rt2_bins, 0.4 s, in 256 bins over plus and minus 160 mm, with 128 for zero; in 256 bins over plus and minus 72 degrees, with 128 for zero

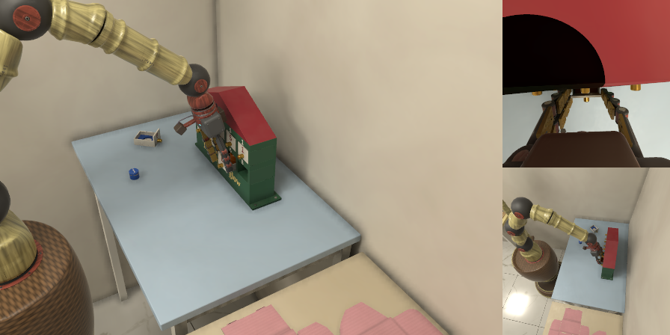R 624 -174 110, 25 -9 -97, -31 -95 0, 63. Base. Camera -149 -967 881, 61 54 -59, 67 -74 1

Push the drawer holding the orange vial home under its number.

0 108 134 132 128 128 128 134 128 128 128
